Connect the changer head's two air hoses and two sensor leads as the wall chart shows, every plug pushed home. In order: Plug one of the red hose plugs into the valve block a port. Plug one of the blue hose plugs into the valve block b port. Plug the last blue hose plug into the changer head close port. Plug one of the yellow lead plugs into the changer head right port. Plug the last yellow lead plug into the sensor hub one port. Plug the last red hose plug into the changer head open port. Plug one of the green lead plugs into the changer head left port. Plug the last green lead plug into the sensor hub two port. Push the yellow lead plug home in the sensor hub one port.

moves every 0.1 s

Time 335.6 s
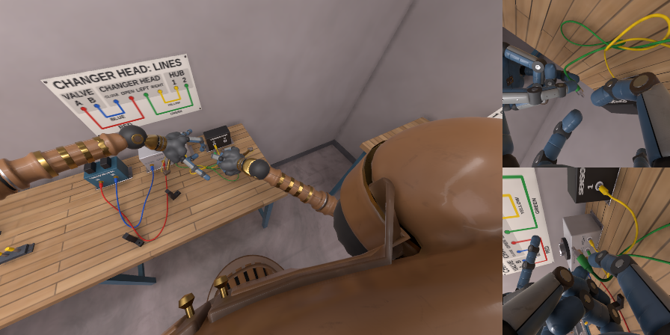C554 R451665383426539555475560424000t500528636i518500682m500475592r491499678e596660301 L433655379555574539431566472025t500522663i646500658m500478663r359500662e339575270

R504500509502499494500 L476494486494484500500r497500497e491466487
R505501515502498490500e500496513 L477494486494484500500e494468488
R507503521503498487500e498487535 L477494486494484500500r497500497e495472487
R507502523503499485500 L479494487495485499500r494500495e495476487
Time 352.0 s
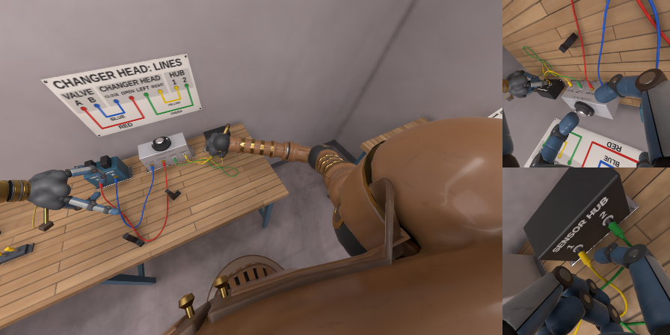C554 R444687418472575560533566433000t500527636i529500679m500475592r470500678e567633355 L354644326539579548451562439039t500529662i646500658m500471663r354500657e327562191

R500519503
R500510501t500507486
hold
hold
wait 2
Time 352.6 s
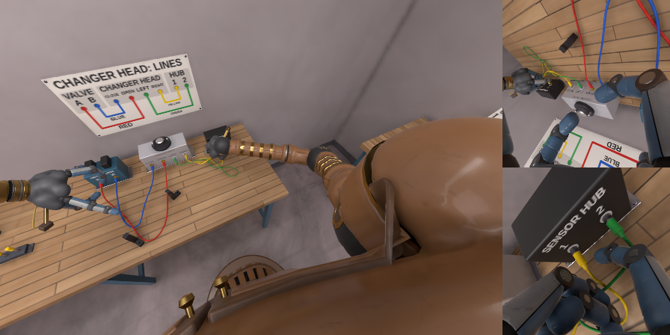C554 R444690419471574560533567433000t500528636i529500679m500475591r470500678e566635354 L354644327539579548451562439039t500529662i646500658m500471663r354500657e327562191

hold
R502499500
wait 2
Rt500507487
hold
Ri493500500r507500500
hold
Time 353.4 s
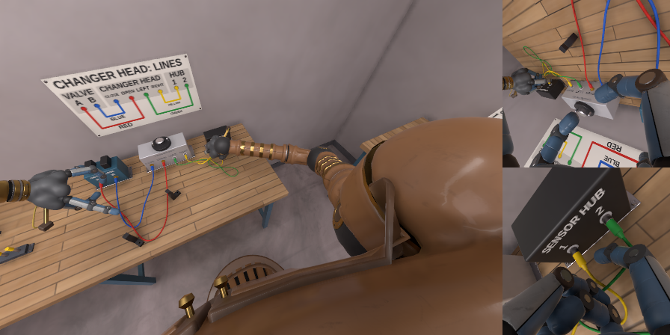C554 R444690419471574560533567433000t500528637i528500679m500476592r471500679e567635354 L354644327539579548451562439039t500529662i646500658m500471663r354500657e327562191

Rt500506485i493500500r507500500
Ri493500500r507501500
Ri493500500r507501500
Ri493500500r507500500
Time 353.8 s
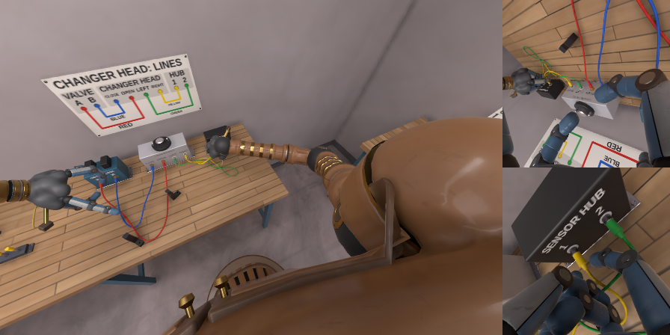C554 R444690419471574560533567433000t500527636i519500680m500475591r480500679e567635354 L354644327539579548451562439039t500529662i646500658m500471663r354500657e327562191

Ri491500498r507500499
Rt500507486i489500496r509500498
Ri488500495r510500497
Ri490500495r510500495
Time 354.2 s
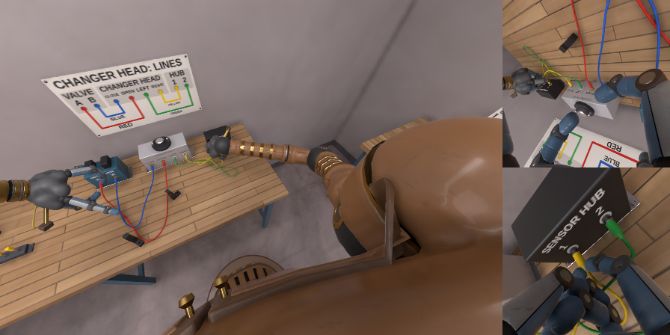C554 R444690419471574560533567433000t500528636i510500678m500475592r488500678e567635354 L354644327539579548451562439039t500529662i646500658m500471663r354500657e327562191

Ri487500493r512500494
Ri485500491
hold
Rt500506488
R501499502
R500499504i485499491
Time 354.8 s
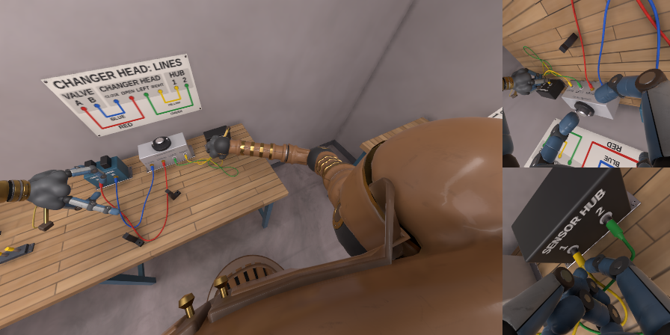C554 R444690419471574560533567433000t500528637i509501678m500475592r489501678e566635354 L354643327539579548451562439039t500529662i646500658m500471663r354500657e327562191

R500499505
R500498506
R500498507
R500499507t500507485i489494493
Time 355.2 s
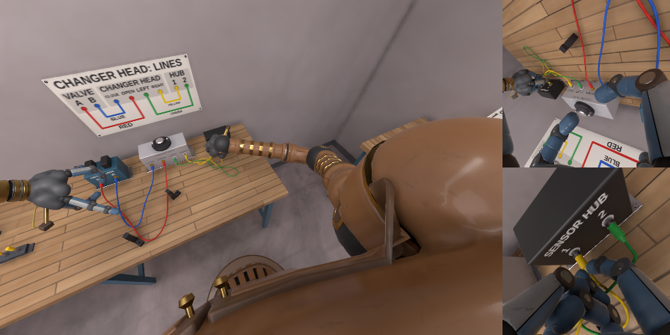C554 R443690420471575560533567433000t500527637i509505678m500476593r489505678e566634355 L354643327539579548451562439039t500529662i646500658m500471663r354500657e327562192

R500499507t500506488i485490491
hold
hold
R500499506t500507487i485489490
R500497506t500507486
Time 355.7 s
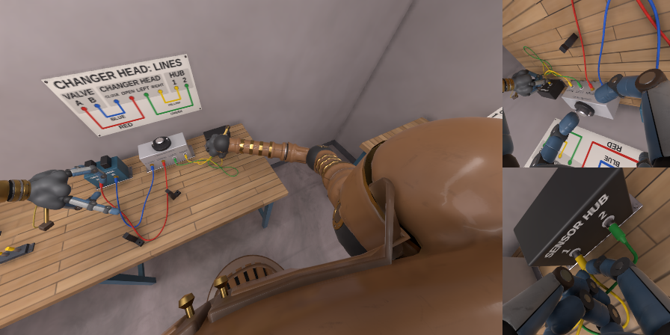C554 R443690421471575560533566433000t500528637i509504677m500475592r489506678e565634355 L353643327539579548451562439039t500529662i646500658m500471663r354500657e327562192

R500496506
R500497506
R500498506
hold
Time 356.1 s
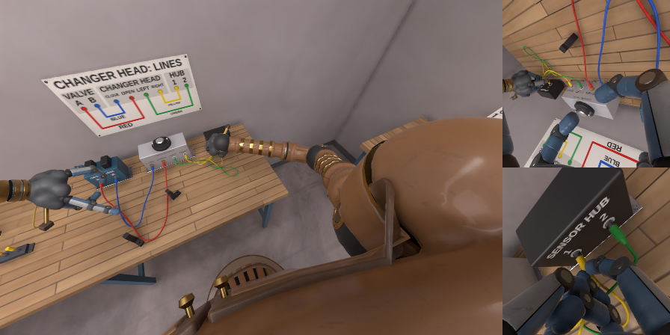C554 R443689421471575560533566433000t500528637i508502677m500476592r489507678e565633356 L353643327539579548451562439039t500529662i646500658m500471663r354500657e327563192

hold
R501500503
R502501500
R502502499
R502501498
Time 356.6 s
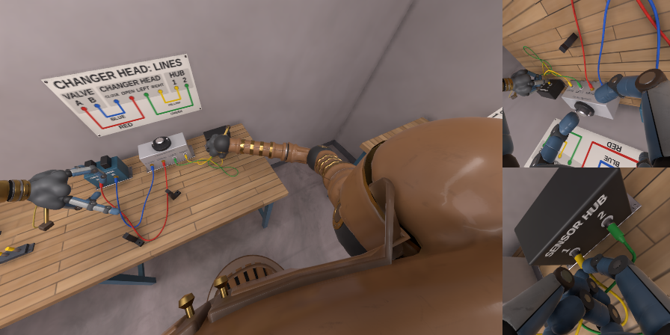C554 R444689420471575560533567433000t500528637i507498676m500476592r488504679e566634355 L354644327539579548451562439039t500529662i646500658m500471663r354500657e327562192

R502501498
R502501498
hold
hold
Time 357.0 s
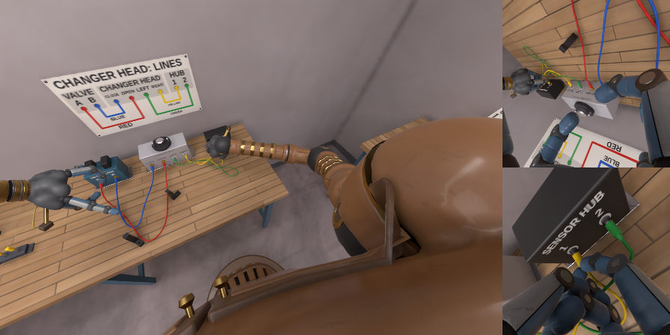C554 R444690419471574560532567433000t500528637i507494676m500476592r488500679e567634354 L354644327539579548451562439039t500529662i646500658m500471663r354500657e327562191

hold
Rt500506485i507500501r493500501
hold
Rt500506488i507500501r493500501
Ri507502501r493500501
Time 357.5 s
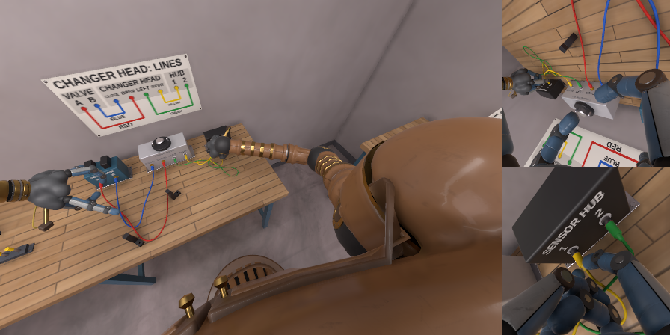C554 R444690419471574560533567433000t500528637i513494676m500476592r482500680e567634354 L354644327539579548451562439039t500529662i646500658m500471663r354500657e327562191

Ri507504501r493500501
Rt500507487i507504500r493500500
Rt500507486i508503501r493500500
Rt500506485i509502502r493500500
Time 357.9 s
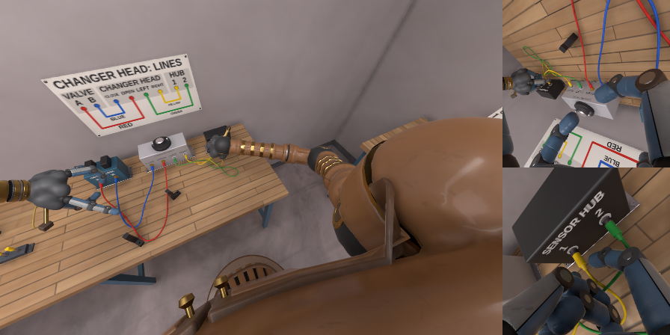C554 R444690419471574560533567433000t500528637i521498677m500476592r474500680e567634354 L354644327539579548451562439039t500529662i646500658m500471663r354500657e327562191

Rt500506485i509502502r496500499
hold
hold
hold
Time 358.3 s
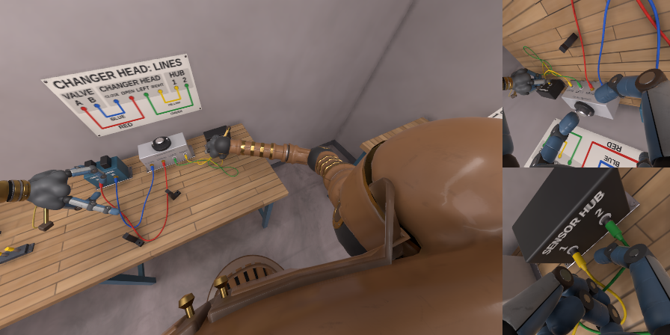C554 R444690419471574560533567433000t500527636i529500679m500475592r471500679e567634354 L354644327539579548451562439039t500529662i646500658m500471663r354500657e327562191

R503489495t500507486
R505478491
R507468487
R509463483
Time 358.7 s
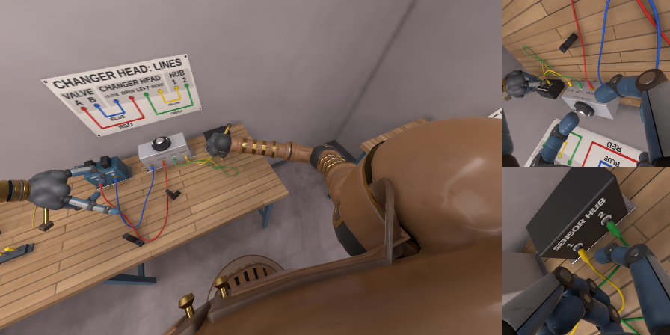C554 R446681415471574561532567433000t500528636i530500679m500475592r471500679e570632355 L354644326539579548451562439039t500529662i646500658m500471663r354500657e327562191

R510462479501500500500
R510463474502499501500
R511467469503498501500e512498497
R512470466503497501500e512500495
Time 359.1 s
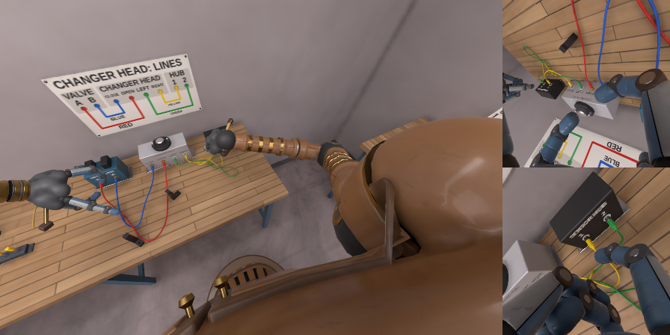C554 R450665404469572562533570436000t500528636i530500679m500475592r471500679e576630355 L354644327539579548451562439039t500529662i646500658m500471663r354500657e327563191

R511474464504497502500
R511477464504497502500t500507486
R510480468504498502500t500507487
R508484473503498502500
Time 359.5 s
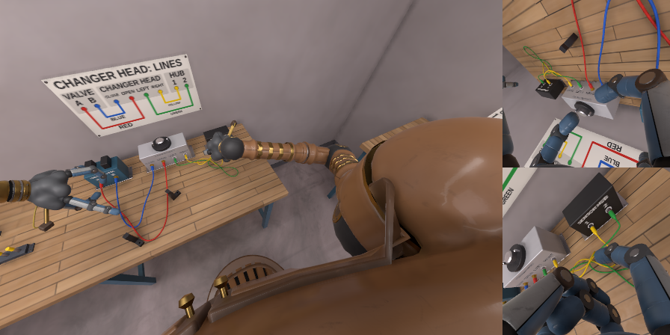C554 R454654389464566565533575442000t500528637i530500679m500476592r471500679e581630352 L354644327539579548451562439039t500529662i646500658m500471663r354500657e327563191

R507488479502498501500t500507486
R505490484502499501500
R503494491t500506485
hold
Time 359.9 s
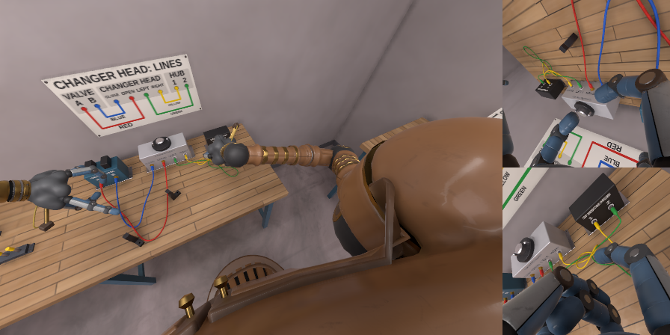C554 R456650382461564566532577445000t500528637i530500679m500475591r471500679e583630351 L354644327539579548451562439039t500529662i646500658m500471663r354500657e327563192

hold
hold
Rt500507486
hold
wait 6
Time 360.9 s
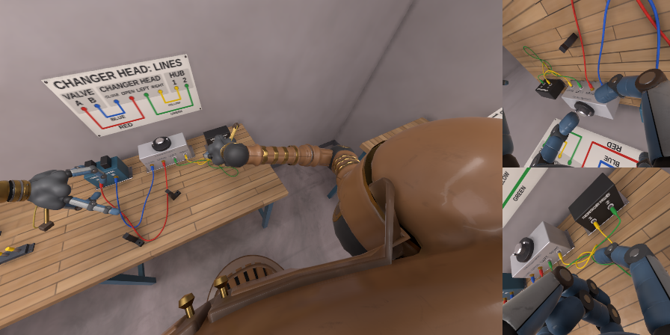C554 R456650382461564566533577445000t500528636i530500679m500475591r471500679e583630351 L354644327539579548451562439039t500529662i646500658m500471663r354500657e327563191

hold
Rt500507486
Rt500507487
hold
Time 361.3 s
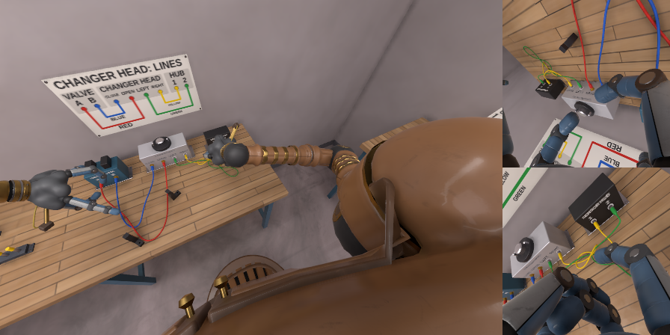C554 R456650382461564566533577445000t500528637i530500679m500476592r471500679e583630351 L354644327539579548451562439039t500529662i646500658m500471663r354500657e327563191

Rt500507486
Rt500506485
hold
hold
hold
hold
Rt500507486
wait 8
Rt500507486
Rt500507487
done
